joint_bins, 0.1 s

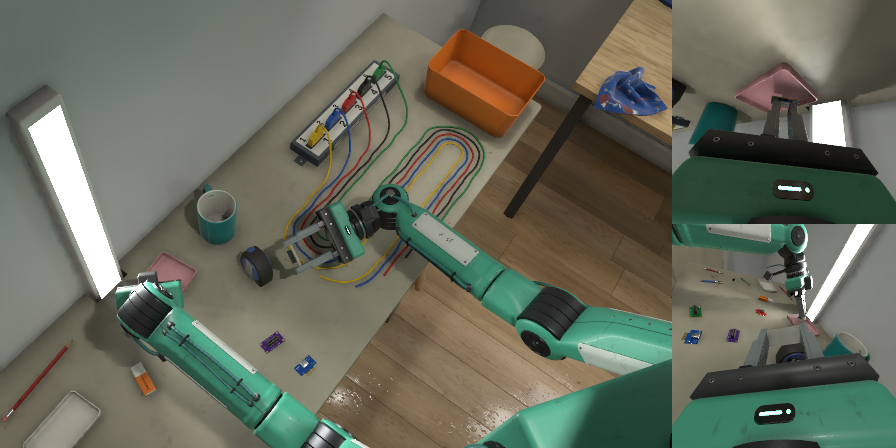R joints 36 -11 -26 45 -91 73 54, 611 193 124, -17 97 -17, 84 23 49, 44. L joints 21 0 36 84 12 -74 -44, 650 460 45, 57 -6 -82, 11 99 0, 12. Torso joints 798. Camera 74 443 1219, 45 -27 -85, -32 -94 13

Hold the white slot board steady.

128 128 128 128 128 128 128 78 128 128 128 127 128 129 128 0 128
